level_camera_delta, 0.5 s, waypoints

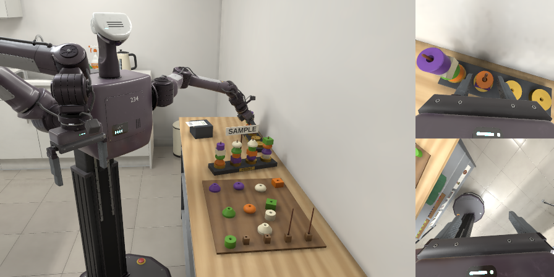R -301 384 685, 0 100 0, -62 0 -78, 110. L 286 624 1710, 54 82 19, 33 0 -94, 55. Base. Camera 702, 1 38 92, 100 -3 0

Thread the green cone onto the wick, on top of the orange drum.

R500500500500500500500 L496484498500500500507 B500500500
